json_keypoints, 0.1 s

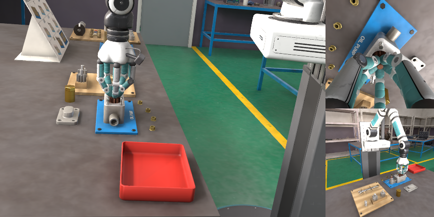R 553 169 90, 0 0 -100, 100 -8 0, 6, tips 0 -11 146, 11 -4 146, 7 9 146, -6 9 146, -10 -3 146. Camera 346 1198 441, 6 -94 -35, -99 -10 9
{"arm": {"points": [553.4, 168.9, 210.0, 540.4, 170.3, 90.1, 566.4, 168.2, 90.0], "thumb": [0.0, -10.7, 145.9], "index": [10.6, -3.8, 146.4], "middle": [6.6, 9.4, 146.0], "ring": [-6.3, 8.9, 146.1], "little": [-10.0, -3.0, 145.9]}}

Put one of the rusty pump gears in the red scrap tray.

{"arm": {"points": [553.7, 169.0, 229.2, 543.7, 170.1, 109.2, 563.6, 168.5, 109.2], "thumb": [0.0, 4.4, 136.4], "index": [-11.4, 3.4, 130.8], "middle": [-6.4, -8.6, 131.2], "ring": [6.7, -9.0, 130.6], "little": [10.8, 3.8, 131.0]}}
